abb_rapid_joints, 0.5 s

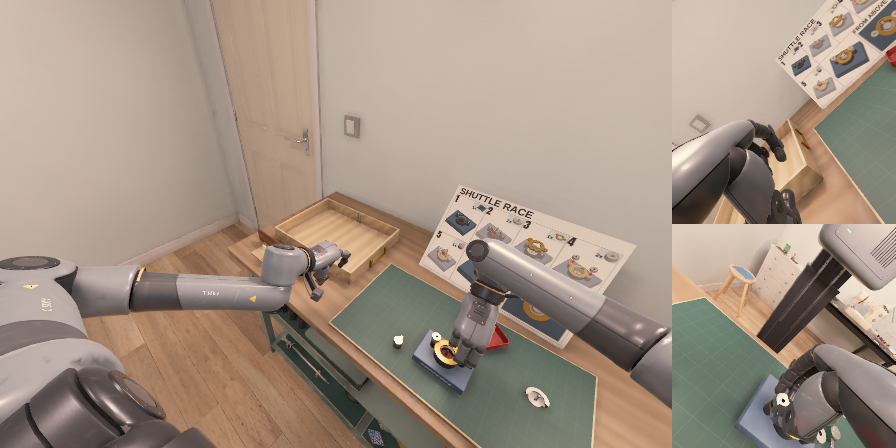R joints 72 29 -73 67 112 -100 -119, 532 -59 877, 0 1 -100, -99 16 0, 11, tips 18 34 122, 25 63 124, 6 60 123, -14 43 56. L joints 8 85 -39 122 4 -33 72, 558 304 926, 34 6 -94, -92 21 -32, 20, tips 17 -21 108, 26 -72 109, 6 -44 75, -13 -40 66. Torso joints 668. Camera 127 44 1440, 71 41 -57, 50 -87 0
T_ROB_R: MoveAbsJ [72.5,28.9,-72.8,67.4,111.8,-99.6,-118.7], vmax, fine, tool0;
T_ROB_R: g_MoveTo 10.8;
T_ROB_R: Set_thumb [17.7,34.3,122.4];
T_ROB_R: Set_index [25.0,63.1,123.9];
T_ROB_R: Set_middle [5.6,60.1,123.1];
T_ROB_R: Set_ring [-13.6,42.7,56.1];
T_ROB_L: MoveAbsJ [8.0,84.7,-39.0,122.4,4.3,-33.5,72.0], vmax, fine, tool0;
T_ROB_L: g_MoveTo 20.3;
T_ROB_L: Set_thumb [17.2,-21.0,107.8];
T_ROB_L: Set_index [26.2,-71.7,108.7];
T_ROB_L: Set_middle [5.6,-43.9,74.5];
T_ROB_L: Set_ring [-13.1,-40.0,66.4];
Set_torso [667.6];

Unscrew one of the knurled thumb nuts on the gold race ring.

T_ROB_R: MoveAbsJ [69.9,33.7,-70.5,72.3,114.0,-92.2,-104.8], vmax, fine, tool0;
T_ROB_R: g_MoveTo 23.3;
T_ROB_R: Set_thumb [17.4,25.7,122.8];
T_ROB_R: Set_index [26.1,70.3,124.1];
T_ROB_R: Set_middle [5.6,67.4,123.2];
T_ROB_R: Set_ring [-13.6,41.7,58.1];
T_ROB_L: MoveAbsJ [8.0,84.6,-39.0,122.4,4.2,-33.6,72.0], vmax, fine, tool0;
T_ROB_L: g_MoveTo 20.6;
T_ROB_L: Set_thumb [17.2,-20.5,107.8];
T_ROB_L: Set_index [26.4,-71.7,108.6];
T_ROB_L: Set_middle [5.6,-43.9,74.6];
T_ROB_L: Set_ring [-13.2,-40.3,66.2];
